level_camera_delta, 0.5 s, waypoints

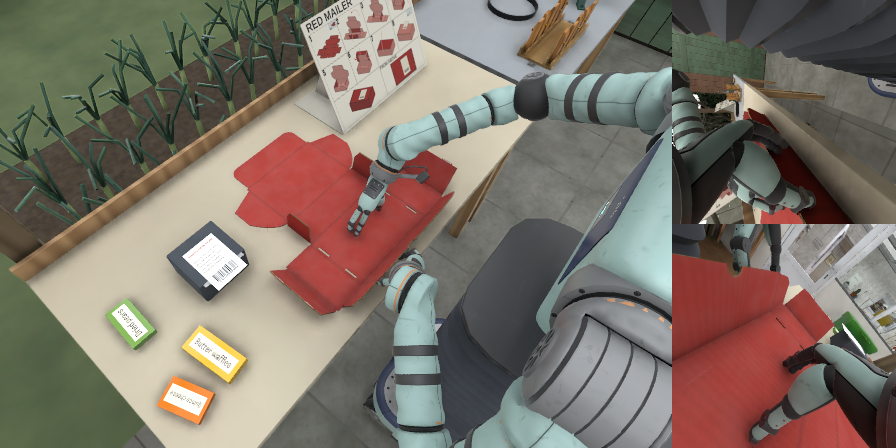R 97 816 538, -3 100 -1, -65 -3 -76, 80, tips 12 -7 104, 18 86 105, 2 85 105. L 141 773 383, -43 83 36, -73 -8 -68, 61, tips 14 0 104, 18 -73 105, 3 -75 105. Base. Camera 829, 2 84 54, 100 -3 0

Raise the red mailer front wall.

R502511501502499497501t500501501i500500500m501502502 L455501538482500478465t499481499i500510500m500506499 B500500500
